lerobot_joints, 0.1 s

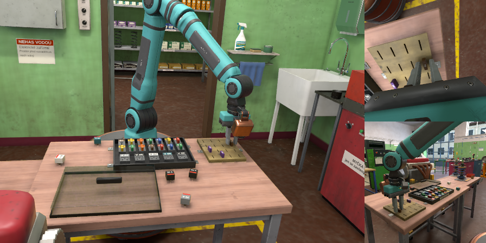R joints -7 6 120 0 54 34, 635 71 32, 0 0 -100, 45 89 0, 22. Camera 1367 -803 532, -72 60 -36, 62 78 7
{"j1.pos": -7.0, "j2.pos": 5.5, "j3.pos": 119.8, "j4.pos": 0.1, "j5.pos": 54.4, "j6.pos": 33.7, "grip.pos": 20}

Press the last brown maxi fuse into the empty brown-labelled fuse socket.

{"j1.pos": -7.0, "j2.pos": 5.5, "j3.pos": 119.9, "j4.pos": 0.1, "j5.pos": 54.4, "j6.pos": 33.7, "grip.pos": 0}
